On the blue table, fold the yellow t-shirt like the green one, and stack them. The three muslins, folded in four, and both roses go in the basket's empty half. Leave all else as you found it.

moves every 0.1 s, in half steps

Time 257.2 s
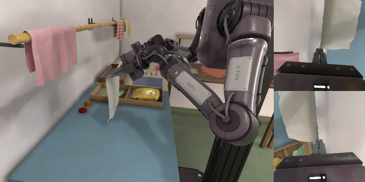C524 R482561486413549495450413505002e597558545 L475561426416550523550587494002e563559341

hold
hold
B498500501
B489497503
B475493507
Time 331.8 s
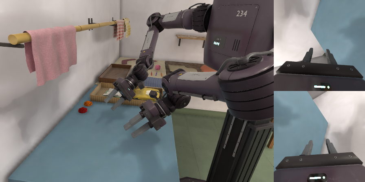C524 R472598425438558447448419473046e529511521 L497598379422558478552581527044e551527319

Le519508477
Le519506477
Le516502480
Le514502482
Le513500485
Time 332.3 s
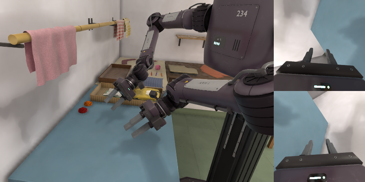C524 R472598425438558447448419473046e529511521 L497598379422558477552581528044e557529313

hold
Le508502490
hold
Le511506493
hold
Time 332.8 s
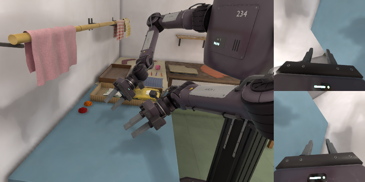C524 R472598425438558447448419473046e529511521 L497598379422558478552581527044e560530311

Le508508498
hold
Le507516502
Le506520507
Le506522509
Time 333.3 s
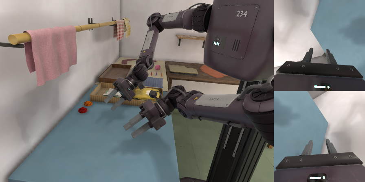C524 R472598425438558447448419473046e529511521 L497598379422558478552581528044e561534311

Le508520508
Le507524511
Le510528514
Le512532516
Le514536517
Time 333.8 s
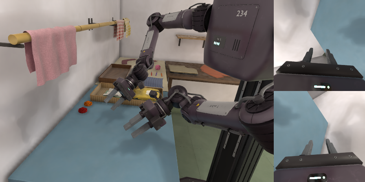C524 R472598425438558447448419473046e529511521 L497598379422558478552581528044e563540314

Le520538516
R503492497499504504500 L496494493499502504500
R502488493500510508500 L489488488498506509500e518510489
R502482491499516513500e496524491 L479480480497510513500e523504478
R500476492498520517500 L471474474496514517500
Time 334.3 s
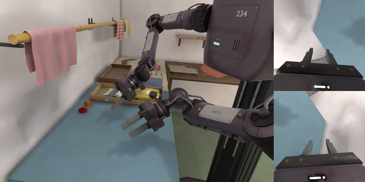C524 R472596424431554451451416477046e529513520 L494596376418553480549584524044e568545313

R502472491497522521500 L466472471495516520500
R504470491497524521500 L467472473495518520500
R504472491497524521500 L469472473495518520500
R502472491499524521500 L469472473495516520500
R502472493499524521500 L467472473495516520500
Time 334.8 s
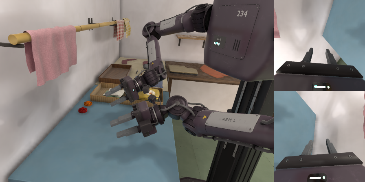C524 R472589422413538467464408488046e522524510 L484589369407536492535593513044e574540304

R504472491497524521500e487574437 L469472473496518519500
R507478486496520517500e523592459 L473476476496514515500
R508482492497516515500e561598487 L481480482497510513500
R506482499499514513500e577592496 L485482487498510511500
R502480501499514513500e584586488 L485482487497510511500
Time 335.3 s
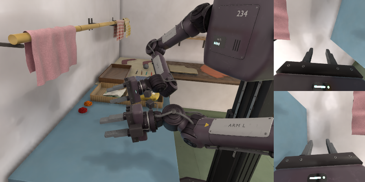C524 R473583420405524482476403496046e532547502 L476583363403523503523597506044e577535299

R501478498498518517500e595592469 L476478479496512515500
R501474498499522521500e600590447 L471476474496514517500
R501474498499522523500e584572439 L470474478497514521500
R497474497498518525500e558550441 L471474484497512523500
R488474495501512529500e535532450 L474476494500506527500
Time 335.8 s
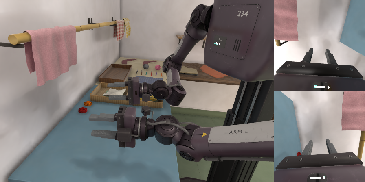C524 R473577419400506500494400500046e554567490 L468577357401506514506600500044e576532298

R480476493501508531500e519520458 L474476502503502530500
R476478494501506531500e511516462 L477478508505500530500
R478478493501504531500e509514461 L479476507505500530500
R480478493503504530500e509512459 L481478505503500530500
R480478493503506530500e506512455 L480478503503500530500
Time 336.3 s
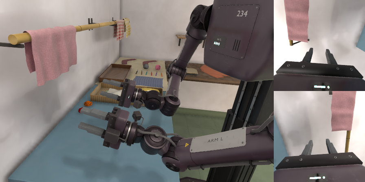C524 R466571417403477506523403497046e559572480 L461571358404477515478597504044e570541308

R480478493503504530500e502510450 L481478505505500530500
R480478493503504530500e499508447 L481478505505500530500
R480478493501506531500e496504441 L481478505506500532500
R482478492501504531500e493502438 L483478504505500530500e486548588
R484480494502504526500e490500443 L484480504504500526500e490542593
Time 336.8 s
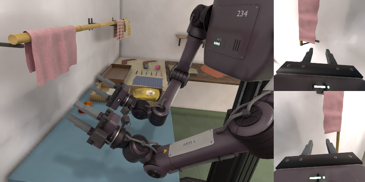C524 R460565414414450510550414493046e559574465 L455565359415450514451586509044e565552326

R486484495503504522500e489496445 L486480501504498524500e484532611
R489486497503504520500e489494447 L489478505501498522500e480522620
R493488498502502516500e492494457 L493486504501500514500e485510607
R495490497501502512500e492494465 L496498501502500508500e489500581
R495490497500502510500e492492465 L500498500502500508500e489494556
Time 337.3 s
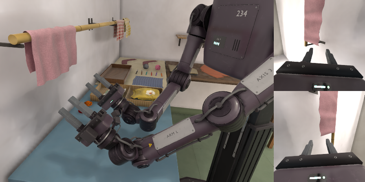C524 R456562413424436511564424490046e557573453 L451562360424436513437577510044e561557353

R497492497500502510500e492492465 L502494500502500510500e492492535
R497492497500502510500e490490465 L500488498500500510500
R497494497e491492471 L500490498500500508500
R500496498500500502500e496494484 L502492500
Re496496493
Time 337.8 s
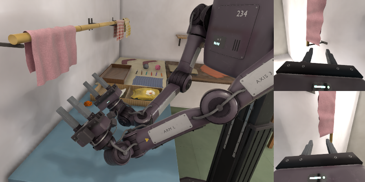C524 R455561412429431511568428489046e556571446 L450561360429431512432572511044e560556358

hold
hold
hold
hold
L506494499
hold
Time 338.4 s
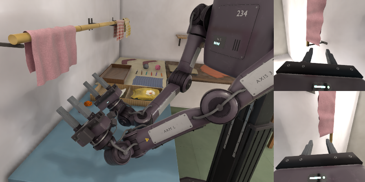C524 R455561412429431511568428489046e556571447 L451561360429431512432572511044e560556358

L504494501
hold
hold
R499494502500500502500 L500492502500500502500
R495488503500500502497 L496486501
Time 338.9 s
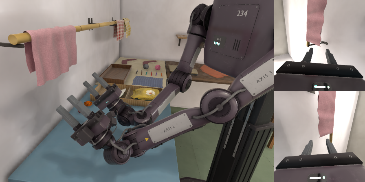C524 R455560413429430511569428489046e555571446 L450560360430430512431571511044e560555358

R490482502501500504500e496498493 L490482500501500504500
R488480503501500504500e495498489 L487480499501500504497
R486480503501500504500e490496492 L485476499501500504500
R486478503501500506500e486494493 L486476501501500504500
R486480503 L486476501501500504500e487488499
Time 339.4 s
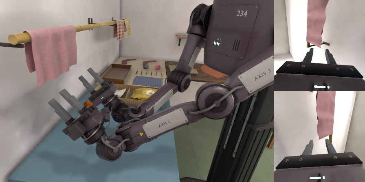C524 R450555413432427511572431488043e554570446 L445555360432427511428569512041e556552359

R487478505499500504500 L486476501501500504500e489488497
R486476503 L487476499501500504500e487486497
R486478501500500502497 L488476501e487486499
R486478503 L488476503e491490496
R487476505 L488474503e493492496
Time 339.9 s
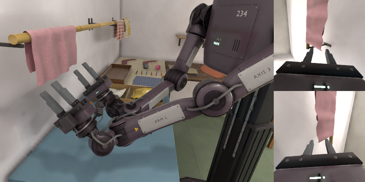C524 R446550414434426511573433488040e550569446 L440549360434426511427567513041e554550359

R487476505 L488474503e493492496
R486476503 L490474502e493492496
R492476500 L494476501e497496495
R496480501 L498478500e502502491
R500484502 L502482500e502502493
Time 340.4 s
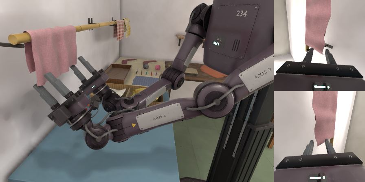C524 R442544415434426511573433488040e547569449 L437544361434426511427567512041e554550357

R502488501 L504488499e498498499
R502492500 L506492501e496496501
R502496500 Le496494501
hold
L506498499
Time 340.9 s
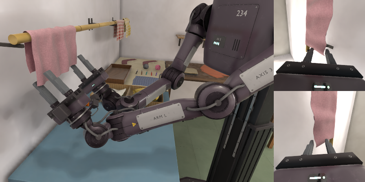C524 R442543415434426511573433488040e547569450 L437543361434426511427567513041e555550356

hold
R504498501500500502460 L506496499500500502460
R502496501 L506494499
R502494501500500500500
hold
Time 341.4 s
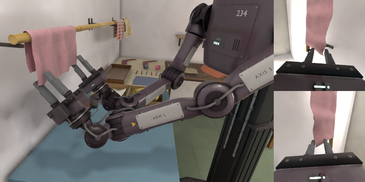C524 R442543415434426511573433488022e547569450 L437543361434425511427567513028e554550357

R504498499
hold
hold
hold
hold
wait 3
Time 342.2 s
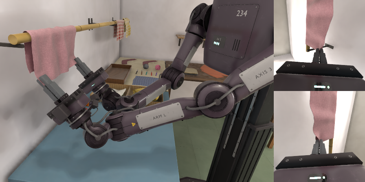C524 R442543415434426511573433488002e547569450 L437543361434425511426567513002e554550357

L508494500
hold
hold
hold
hold
R504498501 L506498499498500499500
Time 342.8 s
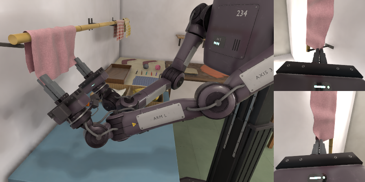C524 R442543415434426511573433488002e547569450 L437543361434425511427567513002e555550356

R508500500499500496500 L509498496497500495500
R515504501500498490500 L515500494498500490500
R520506499500498482500 L521504495496502484500
R524510498499498478500 L528510495495502479500
R526512498499496478500 L528512495494502477500
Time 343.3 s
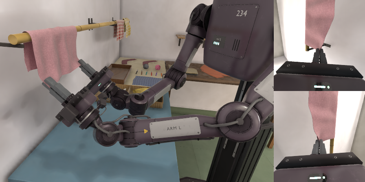C524 R446545415424436510563423490002e552572457 L441545360424436514437577510002e565558342

R524512496498496476500 L526512496494504477500
R520510497498496476500 L520512497494504477500
R518510500498496476500 L516512498494500477500
R516510500496498476500 L514508499494500477500
R517508502496498476500 L514508499494500477500
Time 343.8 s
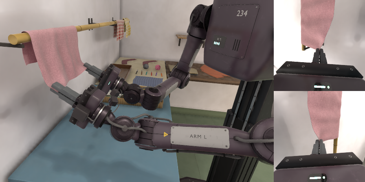C524 R451549414411456509544410493002e560574465 L445548359412456518456590507002e576559324

R518508500496496476500 L516510496496500476500
R518510500498496476500 L516510496496500476500
R518510500498498476500 L516508498496502474500
R518510500496498476500 L516508498496502474500
R518510500496496476500 L516510496494500477500
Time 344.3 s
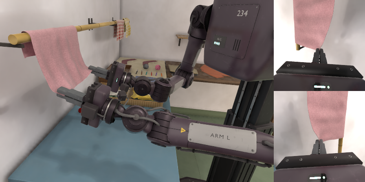C524 R456552414403478507522402497002e566575469 L449551358404478519479598504002e583555313

R518510500496496476500 L516510496494500477500
R519510502496498476500 L516508498496500476500
R518508500496498474500 L516508498496502476500
R516508500496496474500 L517508496498502476500
R516510500496496476500 L517508496498502476500
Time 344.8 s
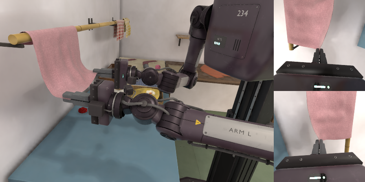C524 R460555413400501504499400500002e570575469 L454554356402501520501600501002e588551305

R517510502496498476500 L518508498496502476500
R517508502496498476500 L516508498498502476500
R516508500496496476500 L518508498498502474500
R516510500496496476500 L518508498498504474500
R519508502496498476500 L518508498498504476500
